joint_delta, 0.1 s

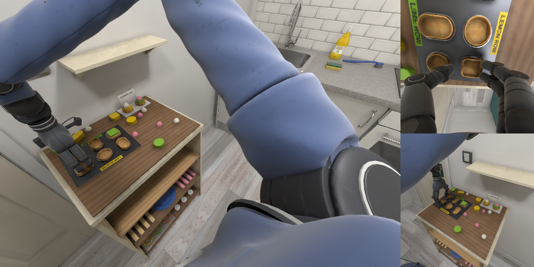R joints 117 11 -117 107 -63 18 -7, 687 71 61, 1 -1 -100, -98 -20 -1, 57, tips 0 -40 177, 15 39 178, -15 39 178. Torso joints 606. Base. Camera 119 -55 563, 54 -45 -71, -64 -77 0

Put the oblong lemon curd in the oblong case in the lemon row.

R513476474435493532393503t500499500i500501500m500502500 B500500500
